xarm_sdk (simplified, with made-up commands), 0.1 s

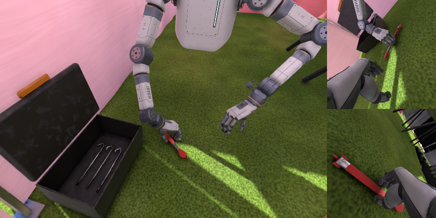R 318 -64 25, 13 15 -98, -74 67 1, 30, tips 15 24 124, 21 69 125, 4 69 125, -12 70 122, -28 72 109. L 298 208 158, 25 8 -97, -35 94 -1, 57, tips 15 -10 124, 21 -83 125, 4 -83 126, -12 -83 122, -28 -85 109. Camera 905 53 760, -72 -19 -67, -26 96 1
right.set_servo_cartesian([317.8, -64.5, 24.9, 179.7, 11.2, -132.4])
right.set_gripper_position(264)
right.move_thumb(14.9, 24.2, 124.4)
right.move_index(21.1, 69.3, 125.3)
right.move_middle(4.1, 68.8, 125.4)
right.move_ring(-12.2, 70.4, 122.0)
right.move_little(-27.6, 72.4, 109.2)
left.set_servo_cartesian([298.1, 207.7, 157.6, -179.5, 15.1, -159.4])
left.set_gripper_position(509)
left.move_thumb(15.2, -10.4, 124.1)
left.move_index(20.9, -83.0, 124.9)
left.move_middle(3.8, -82.8, 125.7)
left.move_ring(-12.5, -82.8, 122.0)
left.move_little(-27.9, -84.9, 109.4)

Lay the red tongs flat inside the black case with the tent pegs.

right.set_servo_cartesian([319.7, -66.8, 23.9, 179.7, 11.2, -132.4])
right.set_gripper_position(261)
right.move_thumb(15.0, 23.8, 124.6)
right.move_index(21.3, 68.6, 125.5)
right.move_middle(4.1, 68.8, 125.5)
right.move_ring(-12.2, 70.7, 122.0)
right.move_little(-27.1, 72.8, 109.2)
left.set_gripper_position(507)
left.move_thumb(15.1, -10.7, 124.1)
left.move_index(21.0, -82.8, 124.9)
left.move_middle(3.8, -82.9, 125.8)
left.move_ring(-12.5, -83.0, 122.0)
left.move_little(-27.5, -84.6, 109.2)
